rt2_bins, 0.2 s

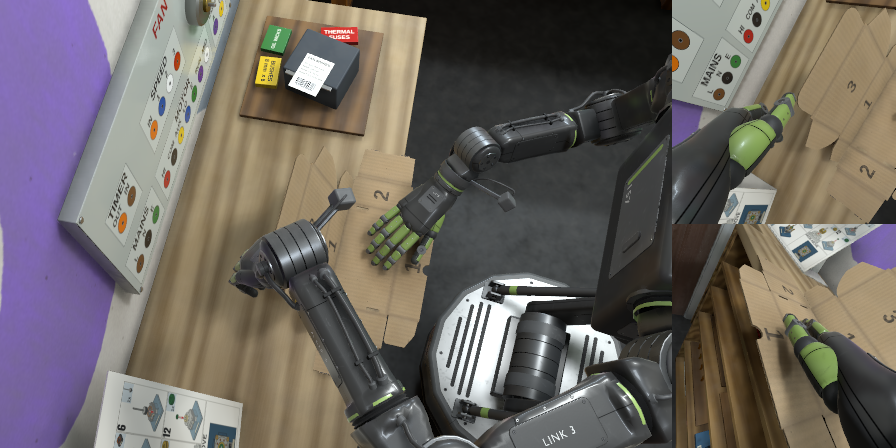R 377 -19 777, 12 19 -97, 49 84 23, 25, tips 55 104 74, 26 142 98, 4 146 109, -17 143 99, -40 122 85. L 529 216 1041, -32 12 -94, -88 33 34, 0, tips 64 -95 80, 23 -80 105, 5 -84 111, -13 -78 106, -32 -69 91. Base. Camera 378 484 1973, 12 -38 -92, -95 -31 1

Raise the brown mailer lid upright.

0 126 129 141 128 128 128 196 128 128 128 128 130 126 128 128 128 128 129 128 128 128 128 107 138 125 118 106 78 255 128 128 128 128 128 128 128 128 128 128 128 128 128 128 128 128 128 128
